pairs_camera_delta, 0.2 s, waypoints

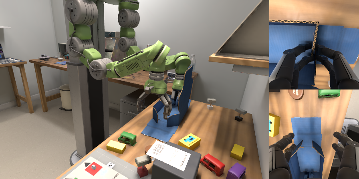R 84 95 695, -3 94 35, -88 -19 44, 105, tips 19 -61 147, 18 60 147, -18 61 147, -18 -61 147. L 255 80 945, -2 94 34, 48 -29 83, 0, tips 18 2 142, 18 -11 144, -18 -3 141, -18 10 144. Base. Camera 1199, 3 -94 -34

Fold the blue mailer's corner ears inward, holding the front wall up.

R: position x=+6 y=+27 z=-22 rotation rx=-0.3 ry=-2.2 rz=-0.8 grip=+21 thumb thumb_x=+0 thumb_y=-12 thumb_z=+0 index index_x=+0 index_y=+14 index_z=+0 middle middle_x=+0 middle_y=+13 middle_z=+0 ring ring_x=+0 ring_y=-13 ring_z=+0 | L: position x=-2 y=+8 z=+6 rotation rx=+0.5 ry=-0.3 rz=+0.7 thumb thumb_x=+0 thumb_y=-12 thumb_z=-7 index index_x=+0 index_y=+12 index_z=-5 middle middle_x=+0 middle_y=+12 middle_z=-5 ring ring_x=+0 ring_y=-13 ring_z=-5 | base forward=+0 left=+0 turn_left=+0.0
